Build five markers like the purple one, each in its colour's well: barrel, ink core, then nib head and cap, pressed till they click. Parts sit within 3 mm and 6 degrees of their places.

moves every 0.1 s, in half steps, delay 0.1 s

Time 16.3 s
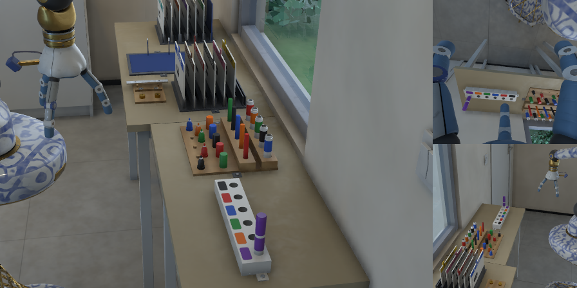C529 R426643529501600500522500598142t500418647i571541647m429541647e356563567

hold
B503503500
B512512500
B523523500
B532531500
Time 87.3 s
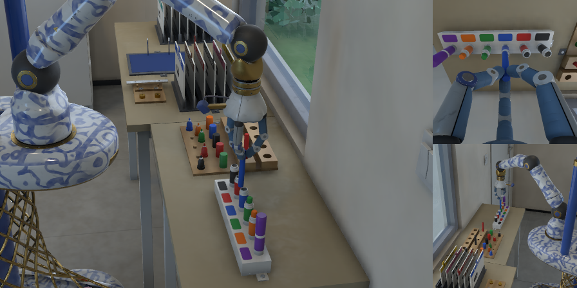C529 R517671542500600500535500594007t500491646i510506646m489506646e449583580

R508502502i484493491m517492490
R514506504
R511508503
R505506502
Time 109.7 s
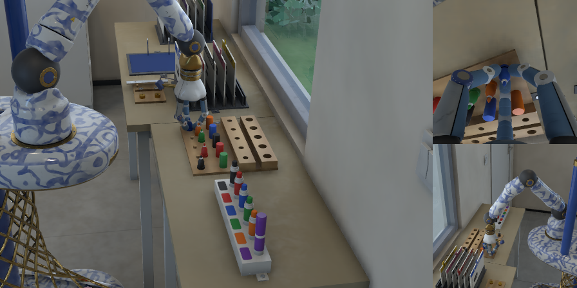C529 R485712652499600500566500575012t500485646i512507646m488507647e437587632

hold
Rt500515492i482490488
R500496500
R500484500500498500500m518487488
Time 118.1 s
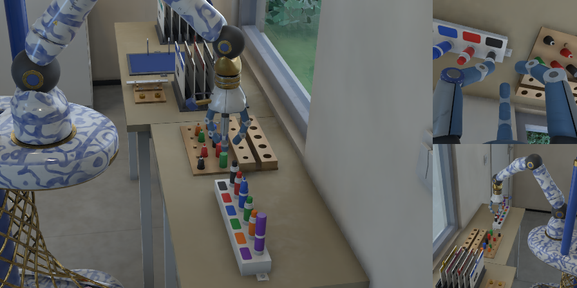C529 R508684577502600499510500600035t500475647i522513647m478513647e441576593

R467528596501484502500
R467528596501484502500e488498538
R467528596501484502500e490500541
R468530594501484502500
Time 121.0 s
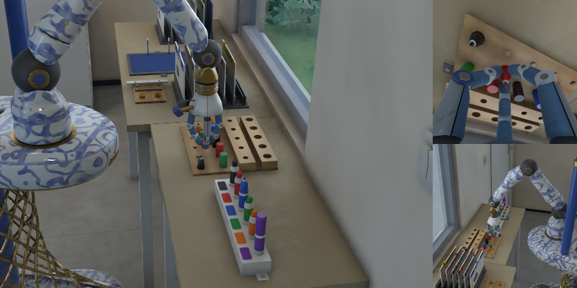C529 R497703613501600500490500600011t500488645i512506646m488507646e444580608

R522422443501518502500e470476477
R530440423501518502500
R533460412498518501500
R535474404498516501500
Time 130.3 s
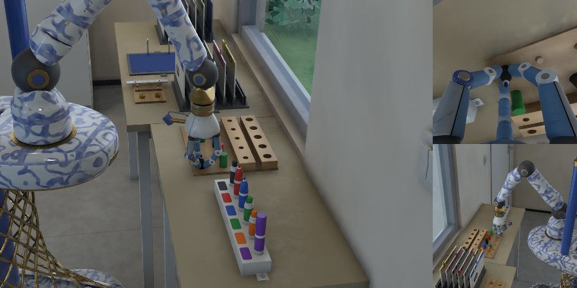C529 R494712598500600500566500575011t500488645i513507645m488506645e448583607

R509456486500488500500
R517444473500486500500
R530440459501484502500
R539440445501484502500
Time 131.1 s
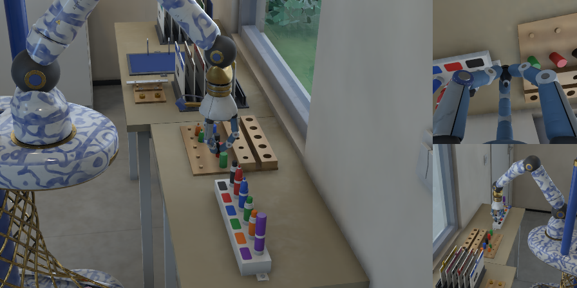C529 R506689580499600501547500588011t500488645i513507645m489506645e444578596

R542474442499484498500
R534492453499486498500
R520510474500488500500
R507518492500492500500
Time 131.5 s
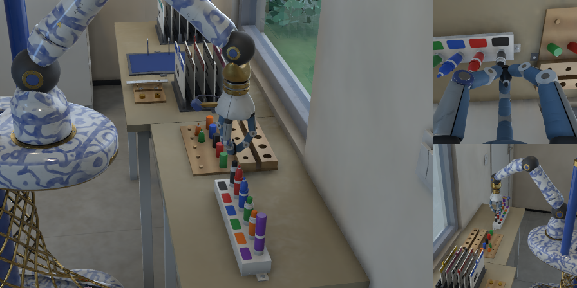C529 R514684568499600500537500593011t500488645i513507645m489506645e448581591

R499514498499496498500i481492488
hold
hold
hold
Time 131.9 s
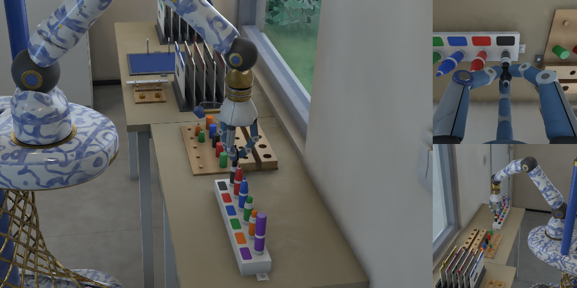C529 R514687568500600500534500594011t500488645i513507645m488506645e449582591

R500500500500500496500
R498502501502500492500
R498508501
R498516501
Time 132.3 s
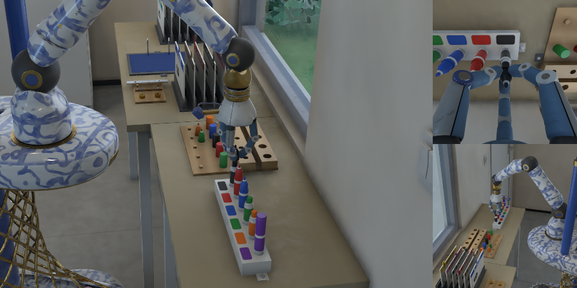C529 R514687568503600501534498594011t500488645i513507645m488506645e448581590

R500518500
R499514498501500497500
R497508499502500492500
R495502498503500485500t500512493i481491489m520492488
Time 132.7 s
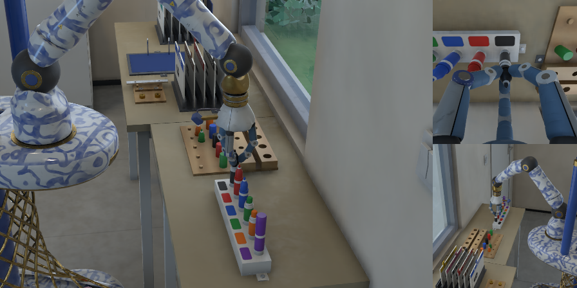C529 R514691568504600501534497594011t500488645i513507645m488506645e449582590

R493500499505500479500
R490500498505500475500
R487500498504500473500
R487500498505500475500
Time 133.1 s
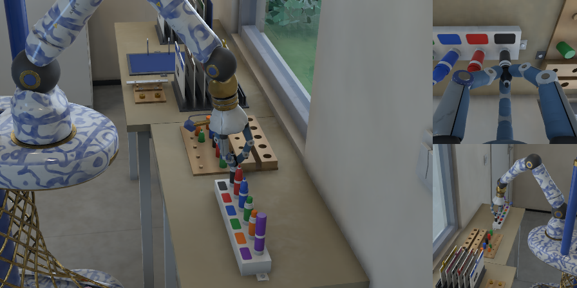C529 R513691568519598504533489594011t500488645i513507645m489507645e443577587

R492500498503500485500
hold
R501504502
R500508500
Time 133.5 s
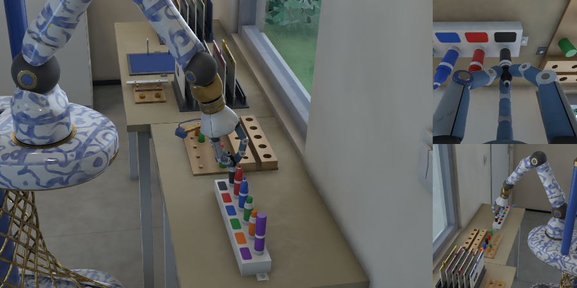C529 R512691567531595506531484594011t500488645i513507646m489507645e438574583

hold
hold
hold
R507504501501500515500t500516491i474487482m526488482
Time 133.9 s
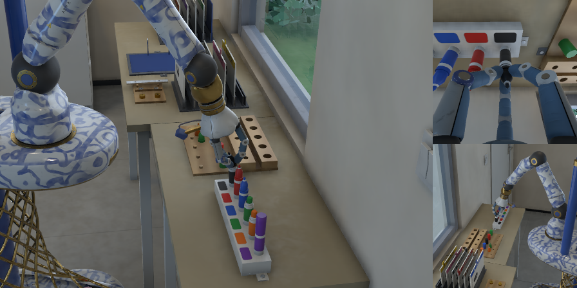C529 R512692567531595506531484594010t500489645i513508645m489507645e438575583

R514506501500500530500t500517490i473487480m527487480
R517508502496500536500
R512508501494500535500i473486481m527487480
R504514500495500521500
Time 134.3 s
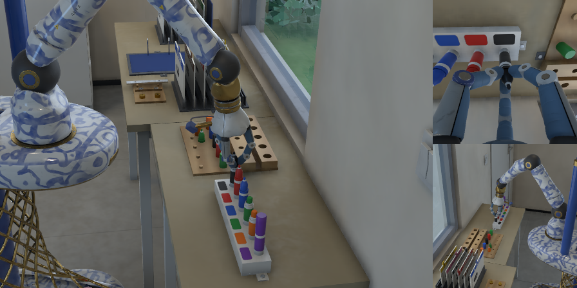C529 R514692567511599505534491594009t500490644i512508645m489507645e446579586

R500520500498500508500
R498524501
R500530500t500517490i475485482m525485481e515514508
R500528500
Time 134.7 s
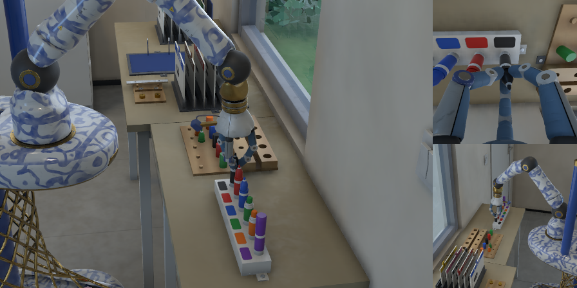C529 R515693567505600504534494594009t500490644i512508645m489507645e450583589

R498524501
R497508499
R500490500
R500486500
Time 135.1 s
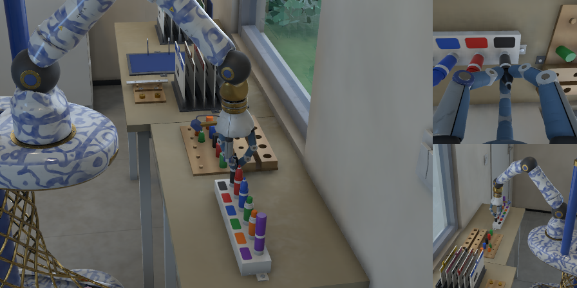C529 R514693567505600504534494594009t500490644i512507645m489506645e450583589

hold
hold
hold
R499516498509500495500
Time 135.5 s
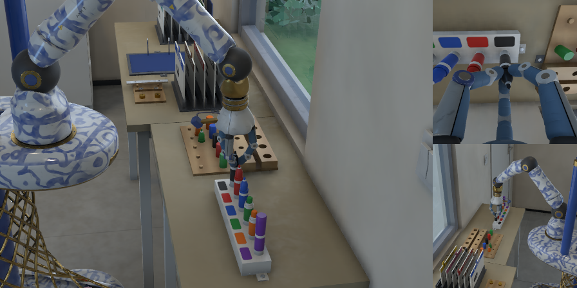C529 R515692567504600504534495594009t500490644i513507645m488506645e449582589

R500532496518500491500
R500530496512500493500i473487481m527487481
R499534498i474486482m526486481
R500534500
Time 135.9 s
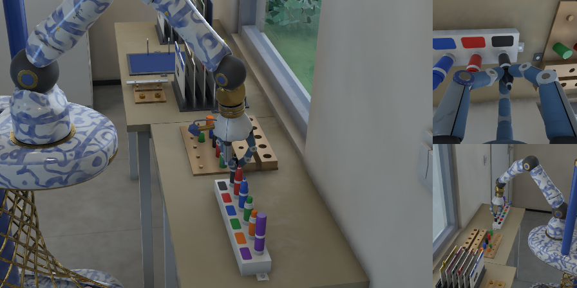C529 R514694567509599512534486593009t500491644i513507644m488506645e449582584

R500530500
R502510499
R500490500
R500488500
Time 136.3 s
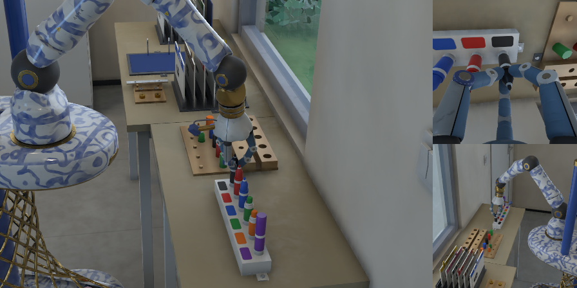C529 R514694567508599512534485593009t500491644i513507645m488506645e449582584

R500490500
hold
hold
hold
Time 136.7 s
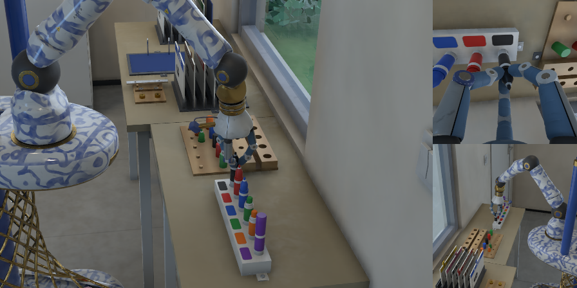C529 R514692567509599512534486593009t500490644i513507645m488506645e448582584

R500506500t500513492i479489487m521489486
R500510500t500504498i493496497m508496497
Rt500499500i501500500m499500500
R500498500t500499500i501501500m499500500
R500484500t500499499i501501499m499501499
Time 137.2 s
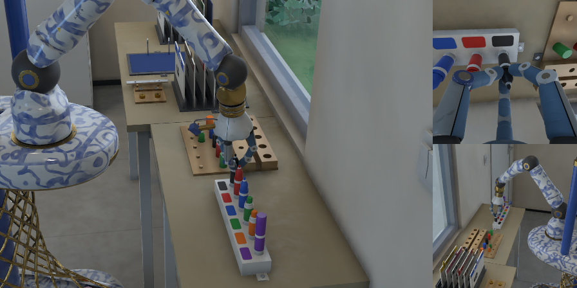C529 R515693567509599512534486593012t500489644i514507646m487506646e449582584

R500464500t500498499i501501499m499501499
R498442505t500493501i505503500m495503500
R494430514498498501500t500489502i508505501m493505501
R485440544497496504500t500490502i506504501
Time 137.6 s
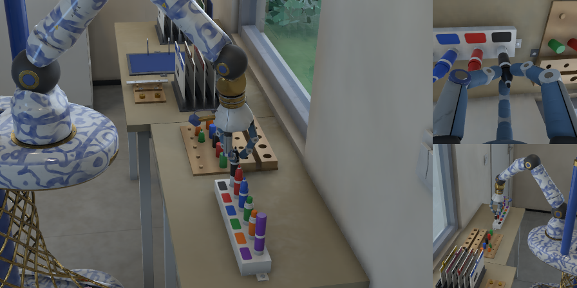C529 R514684568509599511534486593021t500484644i518509645m483509646e443577586

R477460571496496505500
R473484589t500497501
R471500595496498502500m499501500e474486541
R470512593496496505500e481492542
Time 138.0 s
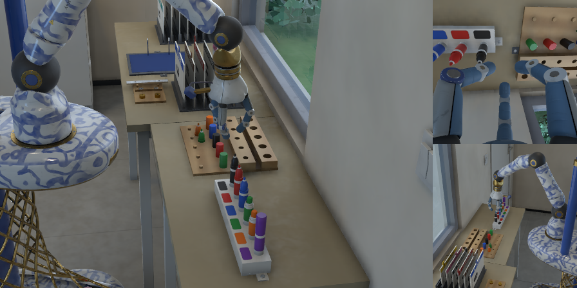C529 R509677584507599509532489594034t500475646i522512646m478512647e435573594

R471520595497496504500
R472524592497496504500
R471524590
R472526592496498502500
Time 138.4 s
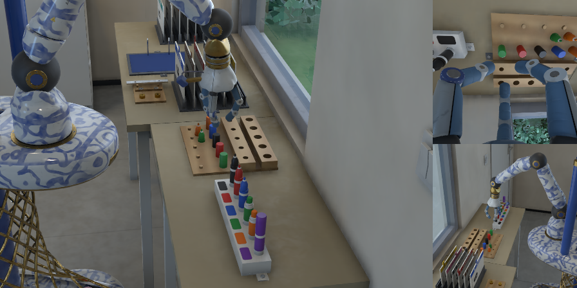C529 R504680602504600506529493595035t500475646i522512646m478513647e433572600

R470528593496496502500
R472528592496496502500
R473528589496498502500
R473534589496498502500
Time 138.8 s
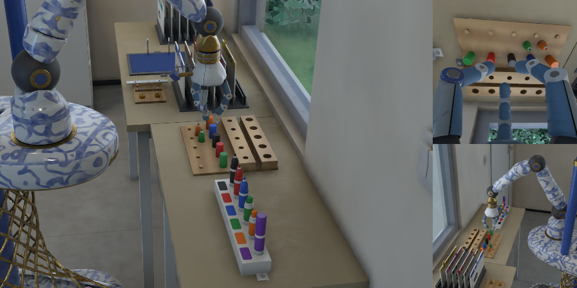C529 R498686623503600504528496596035t500475646i522512646m478513647e433573608

R472540585499496503500e507522551
R480546565499496503500e512524548
R488548545498498501500e517526536
R494540523498498501500
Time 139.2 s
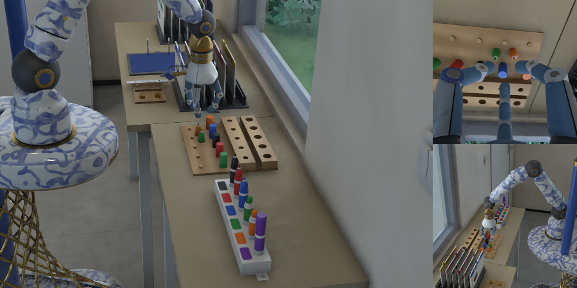C529 R493695641501600501525499597035t500475646i522512646m478513647e435578619

R498528508
R498514501500500500500
R499504498
hold
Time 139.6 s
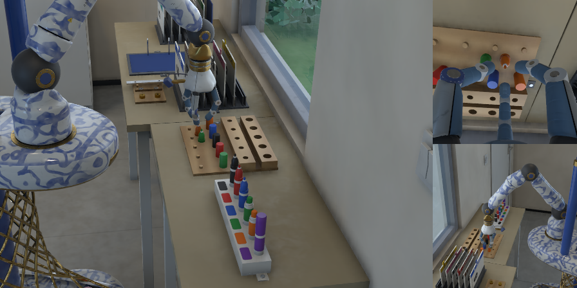C529 R492702644500600500525500597035t500475646i522512646m478513647e438582623

hold
R499522498t500503500i499500501m503499500
R497544499t500508500i494497501m507496500
R500546500t500512500i490495500m510494500
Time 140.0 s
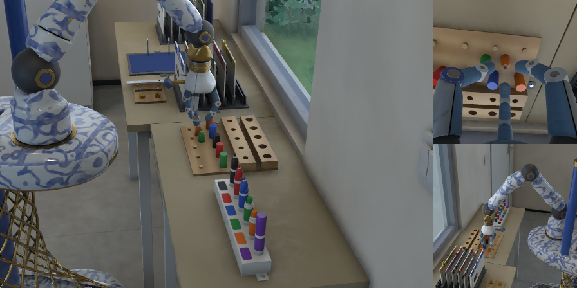C529 R492704644500600500525500597034t500475647i522513646m478513647e439583623

R500538500t500511500i489494500m510494500
R497522499501500502500t500502499i496498498m504498498
Rt500507496i490494494m510494494
R500500500500500500500t500512493i484491489m517490489
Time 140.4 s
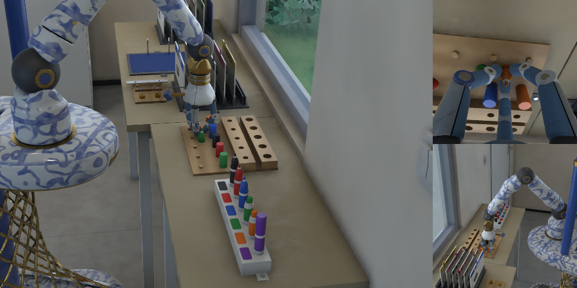C529 R491712644500600500525500597014t500486647i514508647m487508647e443587625

Rt500515492i481490488m519489488
hold
Rt500513493i481491489
R499498498
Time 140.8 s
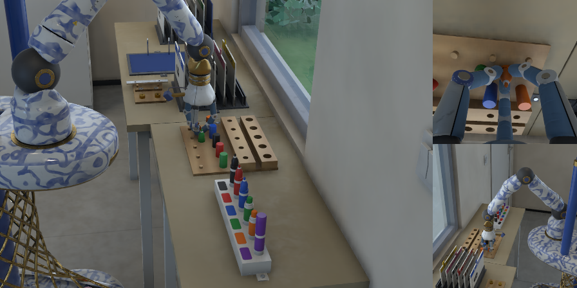C529 R491712644500600500525500597011t500488645i513507645m488506645e443587625

R500486500
R501468497t500508496i487494494m513494493
R503446489500502500500
R506432477
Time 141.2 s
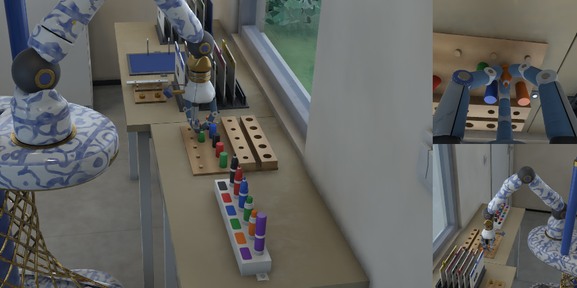C529 R491707644500600500525500597011t500488645i513507646m488507645e440583622

R512430455t500509496i485493492m513492493
R520436431500502500500t500511495i483492490m515491491
R523448415t500512494i481491489m517490490
R526460407498502501500t500513493i480491488m518490488e492482464
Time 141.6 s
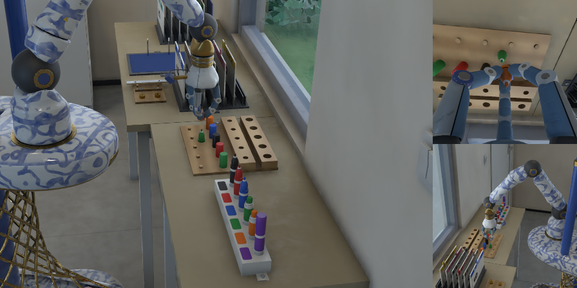C529 R494694634500600501526499597011t500488645i513507646m488507646e436577615

R526468405498502501500
R528474404i481491489m518490489
R529480401500502500500t500508496i486494493m513494493
R526484400
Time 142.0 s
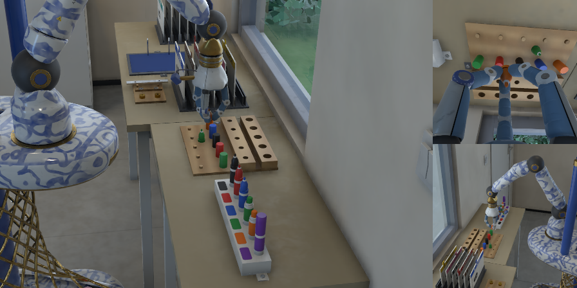C529 R499686613500600500527500596011t500488645i513507646m488506645e435574606

R526484400498502501500
R527486402
R529488401499502498500
R528488399499504498500
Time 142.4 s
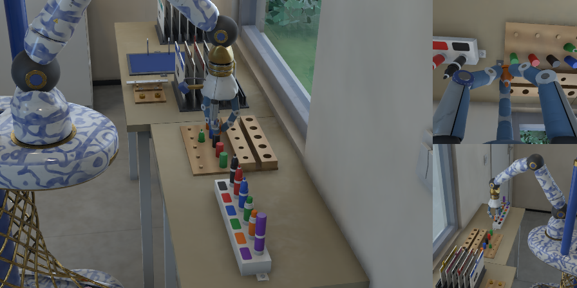C529 R505683591499600500529500596011t500488645i513507646m488507646e438575598

R526486400
R527486402500502500500e525518471
R528488399
R529488401499502498500
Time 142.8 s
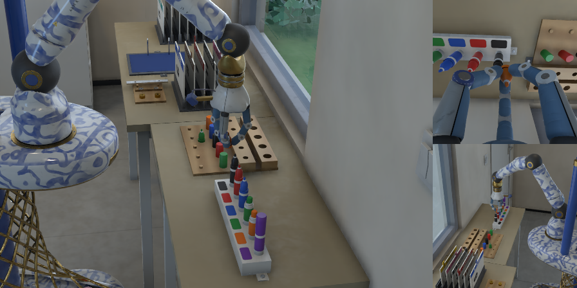C529 R511680568500600500531500595011t500488645i513507646m488507646e443578590

R528486399
R526486400499502498500t500509496i484494492m513492493
R528490399t500510495i483494491m514492492
R528494399500502500500t500511494i481493489m516491490
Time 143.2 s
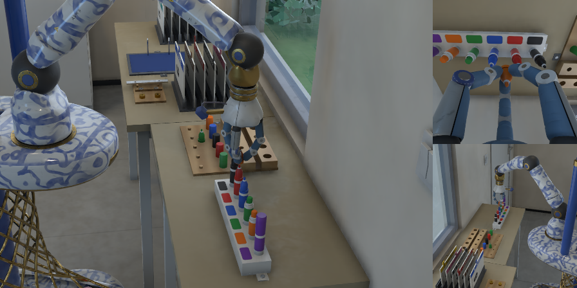C529 R517677543500600500532500595011t500488645i513507646m488507646e451586577

R529504401500504500500t500513493i480491488m519490488
R526514405
R521530423497502499500
R513542448
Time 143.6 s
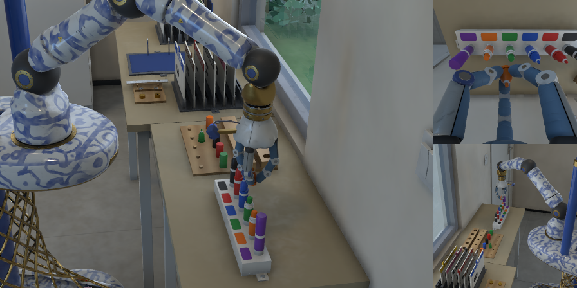C529 R522677524499600501533500594011t500489645i512508646m488506646e457595567

R507540476499502498500
R502530492t500510495i484492491m517492491
R499516498t500507497i486494493m514494493
hold
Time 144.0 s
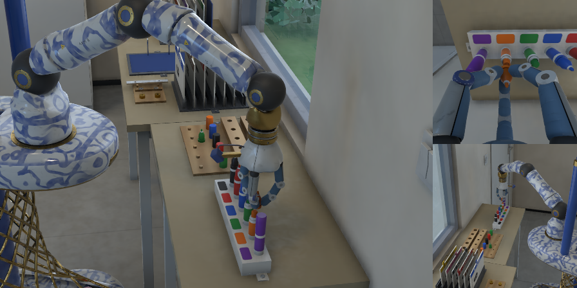C529 R524686516499600500534500594011t500489645i512508646m488507646e460602562

Rt500508496
hold
R501500502
R499504503
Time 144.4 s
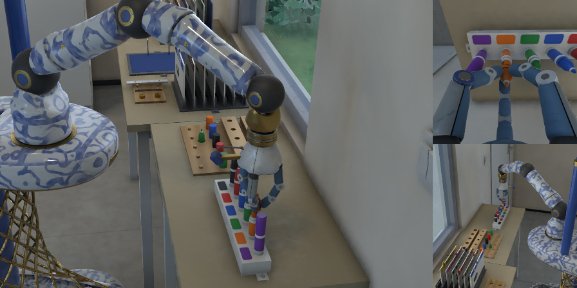C529 R524686516500600500534500594011t500488645i513508646m488507646e460602562

R495506503
R496510502
R498516501
R500518500
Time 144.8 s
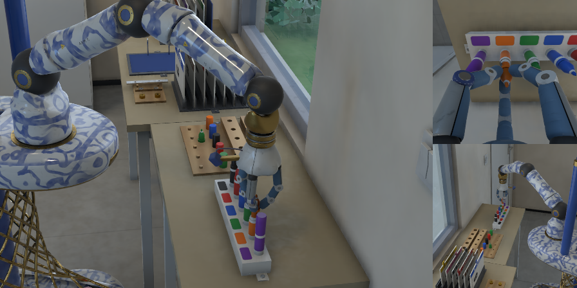C529 R524688517500600500534500594011t500488645i513508646m488507646e460602563

R500514500501500497500
R497508499502500490500e492486502
R494502497504500482500e479470500
R490500498506500477500
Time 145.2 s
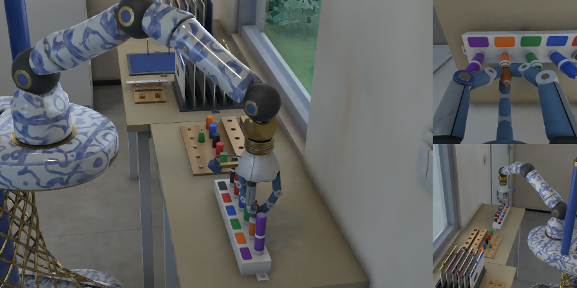C529 R523691517505600501534497594011t500488645i513508646m488507646e459599562

R487500498506500472500
R488500499506500472500
R490500498505500475500
R495502498503500485500
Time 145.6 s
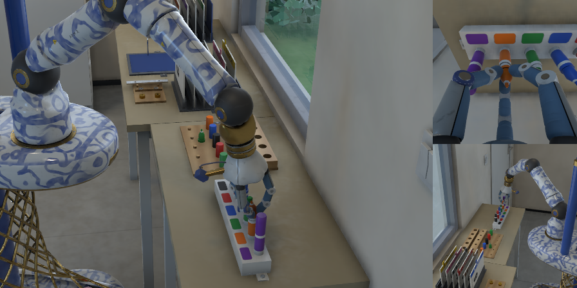C529 R522691516522597504533488594011t500488645i513508646m488507646e452593560

hold
R501506502
R500508500i485493492m516493491
R500508500t500509495i483492490m518492489
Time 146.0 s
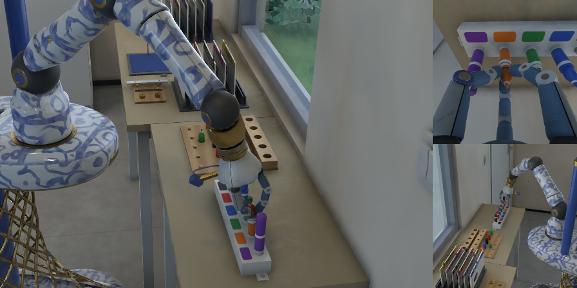C529 R521691516529596505532485593011t500489645i513508646m487507646e449591558

Rt500511495i482490489m520491488
Rt500511494i481490489m521490487
hold
hold
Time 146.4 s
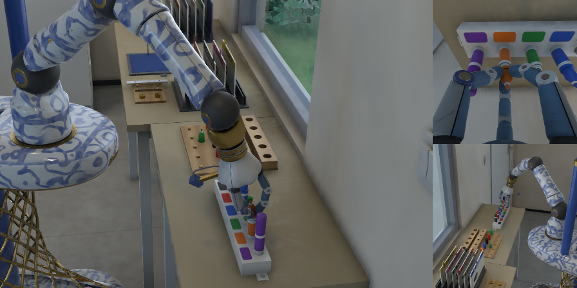C529 R521691516529595505532485593010t500489645i512508645m487507646e449591558

R507508501501498515500
R513510500500498530500t500515491i475486483m527487480
R516512501496500536500t500517490i474485481m529486478
R513514502495500534500
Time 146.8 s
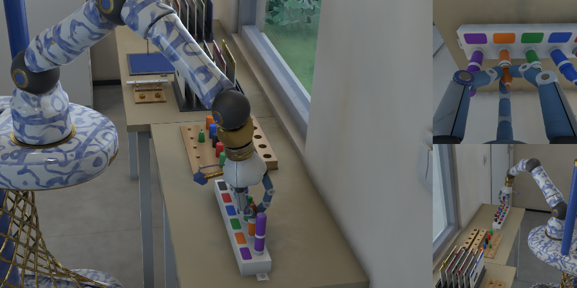C529 R522692516519598506533488594010t500490644i512508645m488507646e454595559

R507520501495500521500
R502528499
R500536500499500503500t500517489i475484481m526484480
R500542500
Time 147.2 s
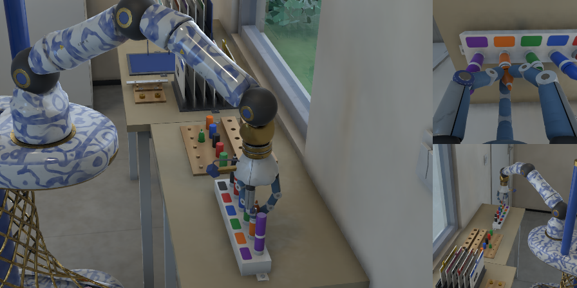C529 R523692516504600503534495594008t500492643i512507645m488507645e460603561

hold
R499530498
R499510498
R499492498
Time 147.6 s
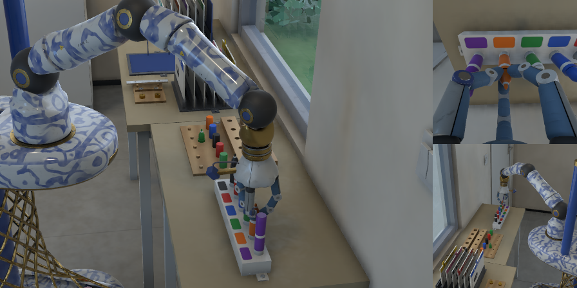C529 R524694517504600504534495594008t500490643i512506644m488505644e461603560

R500488500
hold
R500496500
hold
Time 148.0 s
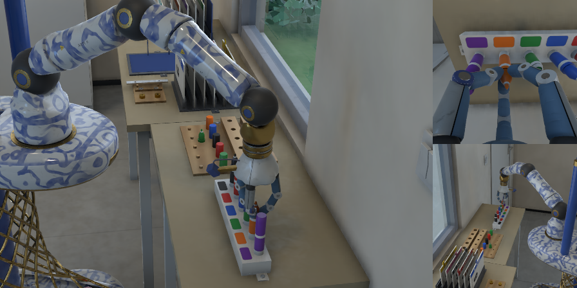C529 R523692517503600504534495594009t500490644i512506644m488505645e460602561

hold
hold
hold
R499506498t500509495i486492492m515492492
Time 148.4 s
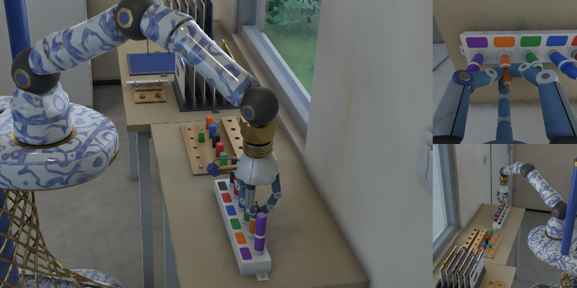C529 R523692516503600504534496594009t500490644i512507644m487505645e460602561

R499510498t500501500i500499500m500499500
R499508498t500499500i501500500m499500500
R500500500t500499499i501501499m499501499
R500484500t500499499i501501499m499501499
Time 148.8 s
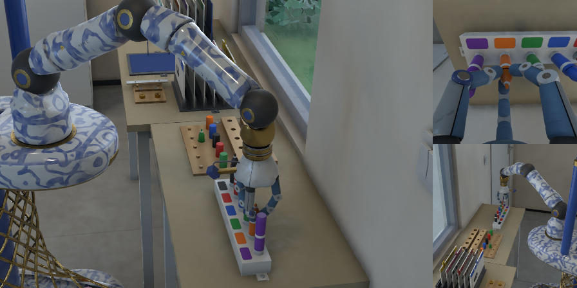C529 R523693516503600504534496594014t500487645i514508645m485506646e460603560

R501462502t500498500i502501500m498501500
R498438505500502500500t500490501i508505501m493505500
R496426514498506501500t500489502m493505501e489470522
R489438544499506503500i505503502
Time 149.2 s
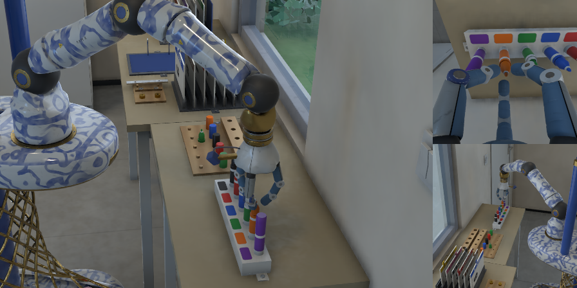C529 R523681517503600503536496593028t500479645i520511645m480510646e458598563

R480460578499504503500t500496501
R475486595498506501500i501501501
R474508600501506502500m500501500
R475516602501504502500
